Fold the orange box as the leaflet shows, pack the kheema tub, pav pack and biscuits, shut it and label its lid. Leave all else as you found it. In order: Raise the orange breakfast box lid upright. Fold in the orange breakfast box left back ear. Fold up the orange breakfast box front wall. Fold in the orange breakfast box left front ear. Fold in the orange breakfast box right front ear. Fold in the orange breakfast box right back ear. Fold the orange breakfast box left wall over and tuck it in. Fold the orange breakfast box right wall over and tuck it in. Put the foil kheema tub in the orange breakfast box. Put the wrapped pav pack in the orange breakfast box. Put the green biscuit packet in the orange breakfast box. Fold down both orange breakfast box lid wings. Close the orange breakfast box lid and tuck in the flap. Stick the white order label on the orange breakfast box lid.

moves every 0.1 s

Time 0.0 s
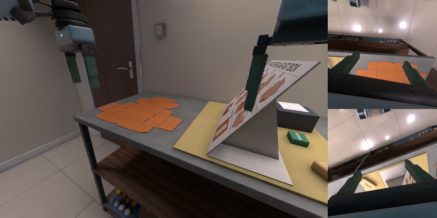C523 R543517287500600500422500563110e578498228 L446517341500600499422500563110e395486288 E539522

hold
R500498500 L500498500
R499494499e499494499 L500494499e497499504
R499488499e498488498 L499488499e494495506
R499483499e497482497 L498483499e494488505
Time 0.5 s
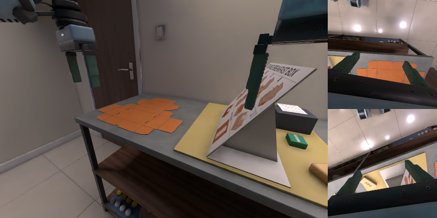C523 R543517288500600500422500563110e578499228 L446517342500600500422501563110e395489290 E539522

R499479499e496479497 L499480499e496483504
R500476500e494477497 L500476500e498480503
R500473500e492476497 L500473500501500500500e500479502
R500475500501500499500e493477497 L500475500e500480501
R500479500e495480497 L500479500e500481501
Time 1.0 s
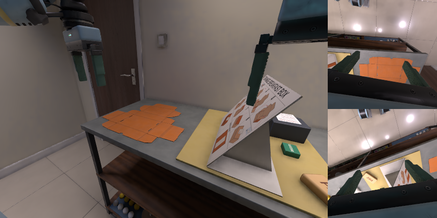C523 R546517291501600501422500563110e577500230 L449516345500600501422500563110e397491295 E539522

R501482500500500500500e496481498 L501482500e499482501
R501481500e496481498 L501482501e500482501
R500481500e496481498 L500481501e500482501
R499482500e496481498 L500482500e499482501
R500481501e496480498 L500481500e500481501
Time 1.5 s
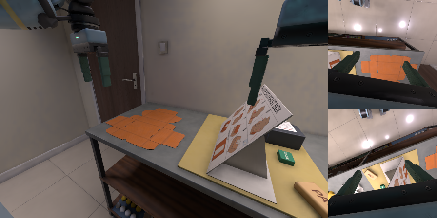C523 R548518294501600500422500563110e577500232 L451517348500600500422500563110e399493298 E539522

R500480501e495480498 L500479500e500480500
R500479500e495480498 L500479500e501481500
R501480500e496481498 L500481500e500482501
R501481500e497480498 L500481500e500482501
R500480500e496479498 L500479500e501480500
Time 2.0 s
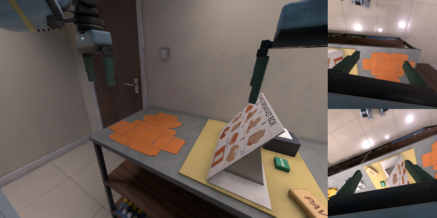C523 R550518296501600500422500563110e576501233 L453517350500600500422500563110e401494301 E539522

R500479500e495479498 L501478500e501480500
R500480500e495480499 L501480500e501481501
R500480500e496480499 L500481501e500482501
R500480501e496480499 L500480501e500481501
R500482501e497480498 L500481500e500481501
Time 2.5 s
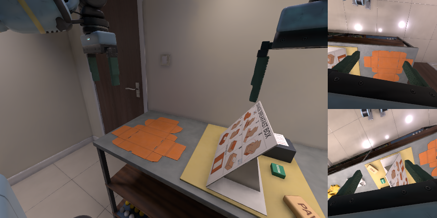C523 R552518299501600500422500563110e576501235 L455518353500600500422500563110e403494303 E539522

R501487500e500482498 L501486500499500500500e498483502
R501492500e501488499 L501492501e499489503
R501497501e500495500 Le499496502
R501500501499500501500 L500500501
hold
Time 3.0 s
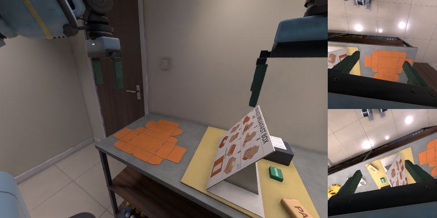C523 R553521300500600499422500563110e577501235 L456520354500600499422501563110e404495306 E539522

R499499500500500500500
hold
hold
L499500500
L497501501500499500500
L493502501501498500500
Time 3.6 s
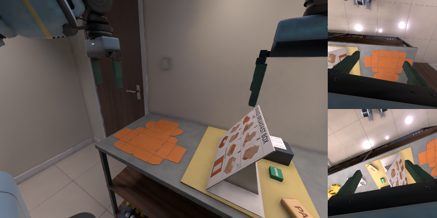C523 R553521300500600499422500563110e576501236 L456520354500600499422501563110e403495306 E539522

L489503502501496499500
L485505503501495499500
L482507504501494499500e487507496
L480509503501493499500e484508494
L478512503501492499500e482511495
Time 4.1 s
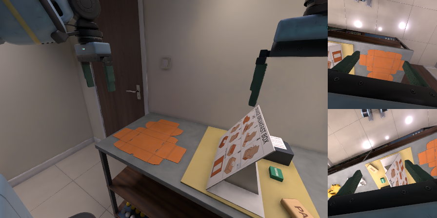C523 R553521300500600499422500563110e576501236 L447524356502600502416501555110e397499304 E539522

L477514504501492499500e481515496
L477517504501492498500e480517496
L477520504501491498500e479520496
L479523504501491498500e479523497
L482527504501492498500e481525499
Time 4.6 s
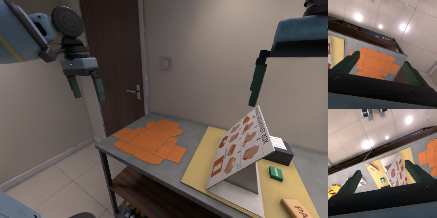C523 R553521300500600499422500563110e577501236 L435534358505600504408503540110e385510302 E539522

L486529504501493497500e482527500
L490531503500494497500e484530502
L496532502500495497500e487531504
L502532503501496497500e490532506
L509532503501497497500e493532508
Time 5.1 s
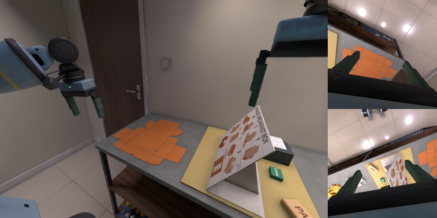C523 R553521300500600499422500563110e576501236 L431551360510599506405508530110e377526303 E539522

L515531502501498497500e497532511
L521529501502499497500e501532514
L527526500503501497500e504530515
L533522499504502497500e508526517
L537518498505503497500e512524520
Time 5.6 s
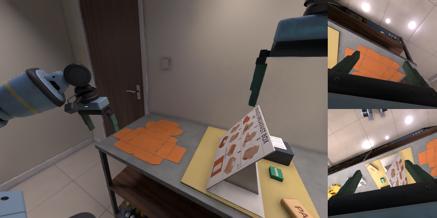C523 R553521300500600499422500563110e576501236 L444567360516598511405512530110e378543311 E539522

L540513497506504497500
L542509495506505497500
L542506493507506497500e519514521
Re501498499 L542503491508506498500e520507519
L542499490508506498500e520503519
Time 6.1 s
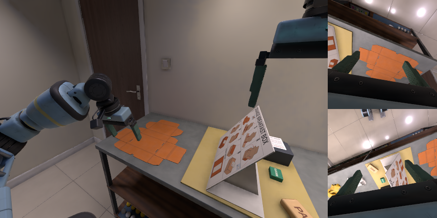C523 R553521300500600500422500563110e577501236 L466572357522595521409512540110e388552322 E539522

L542496488509507497500e524501519
L539493487509507497500e521497516
L535492486509506497500e520495514
L532492486509506498500e520493513
L528493486509506498500e520494511
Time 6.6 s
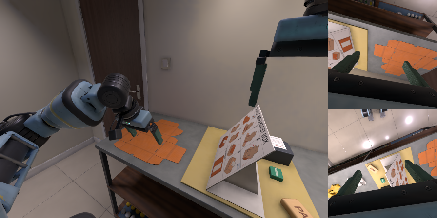C523 R553521300500600499422500563110e576501236 L487568350529589534415508553110e400550331 E539522

L525492487508505498500e516491509
L521493487507505498500e515490507
L518493488507505498500e513490506
L515494490506504499500e512493505
L512494492505503499500e510494505
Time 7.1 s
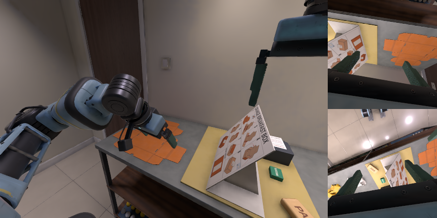C523 R553520300500600499422500563110e576501236 L498564343535583543421502561110e408545335 E539522

L509496493504502499500e507495502
L506498495502502500500e505495501
L504498497501501500500
hold
hold
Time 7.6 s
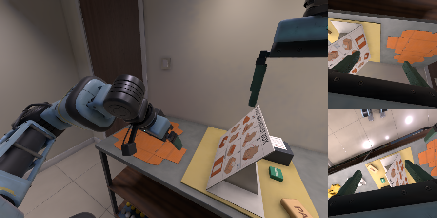C523 R553521300500600499422500563110e576501236 L501563341537581546422500563110e411544336 E539522

hold
hold
B501502501
B502506501
B504509502
B505512502
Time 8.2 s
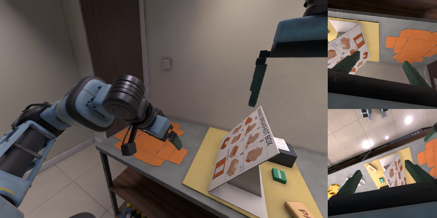C522 R553521300500600500422500563110e577501235 L501563341537581546422500563110e412544336 E539522

L500501501 B506515503
B507518504
B509521505
B510524505
B511526506
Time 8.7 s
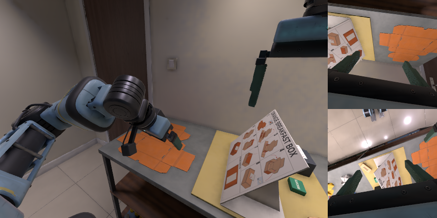C523 R553521300500600499422500563110e577501234 L501563341537581546422500563110e412544335 E539522

B511528506
B512531506
B513533507
B514534508
B515536508
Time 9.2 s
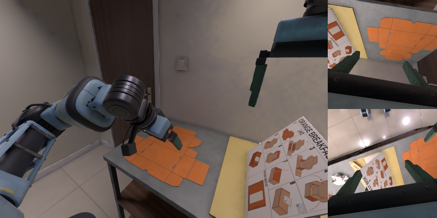C523 R553521300500600499422500563110e578501233 L501563341537581546422500563110e412544334 E539522

B515537508
B515538508
B515538508
B516539508
B516539509
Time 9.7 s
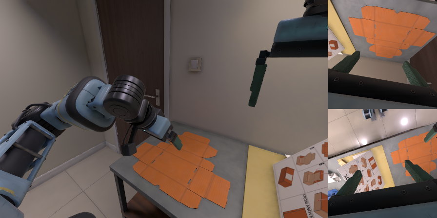C522 R553521300500600499422500563110e578501233 L501563341537581546422500563110e413544334 E539522

B516539509
B515539508
B515538508
B515537508
B514535508
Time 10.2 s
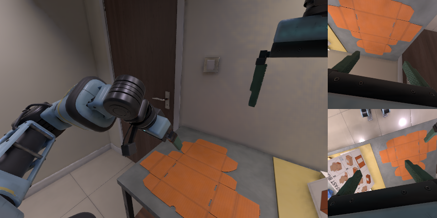C523 R553521300500600499422500563110e578501233 L501563341537581546422500563110e412544334 E539522

B514534507
B513533507
B512531507
B512528506
B511526505
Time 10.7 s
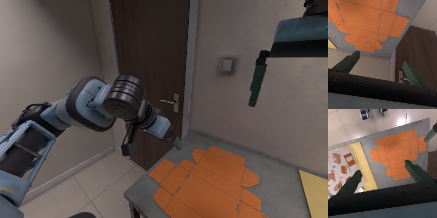C523 R553521300500600499422500563110e577501234 L501563341537581546422500563110e412544335 E539522

B510524505
B508521505
B507518504
B506515503
B505512503
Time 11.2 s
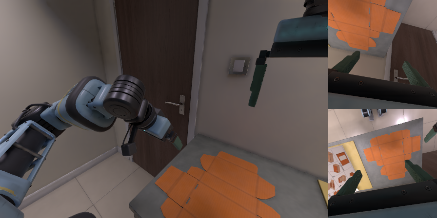C523 R553521300500600499422500563110e577501235 L501563341537581546422500563110e412544335 E539522

B504509502
B503506501
hold
hold
hold
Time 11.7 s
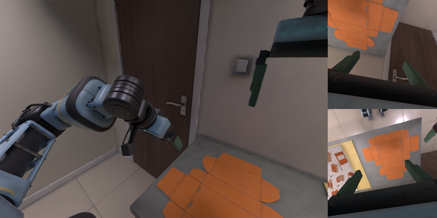C523 R553521300500600499422500563110e576501236 L501563341537581546422500563110e411544336 E539522

hold
hold
E499501
E486514
E459540
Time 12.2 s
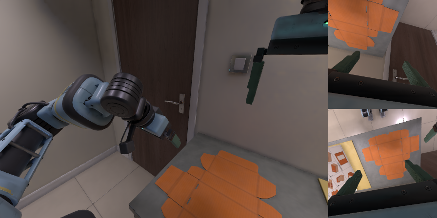C524 R551520302500600499421500561110e576501238 L498563341535581547420500560110e408543333 E538523

E428570
E411587
E415583
E440558
hold
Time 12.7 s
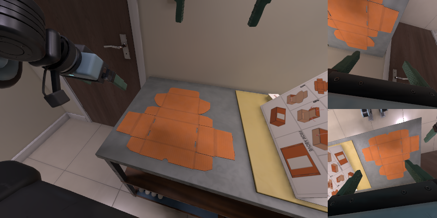C546 R519513319500600499403500525110e567493269 L455555334515581557403500525110e375536292 E515546

hold
hold
hold
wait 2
R499523505506500499500 L506512517500500500483
R498546509512500497497 L512523535500500500467
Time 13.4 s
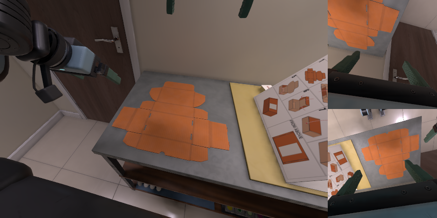C548 R517516320501600503403500523110e569494272 L454557336513581557403500522110e375536291 E513547

R499558513514500496500e529516505 L516530544
R497559513515500497496e524515504 L517531546500500500464
R496560512516500497500e518515505 L516532546
R497560511516500496500 L516532547501500500476
R497560512516500496500 L517532548
